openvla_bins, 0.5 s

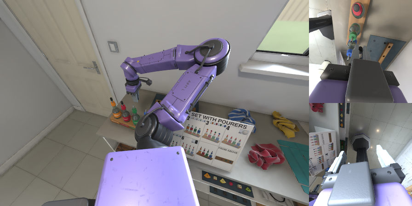R 438 271 113, 0 70 72, 9 71 -70, 94. L -113 -25 640, 0 69 72, 30 -69 66, 13. Base. Head 85 46. Camera 703, 0 -70 -72

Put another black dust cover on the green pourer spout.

128 128 128 128 128 128 255 118 141 122 128 124 124 0 128 128 128 128 128
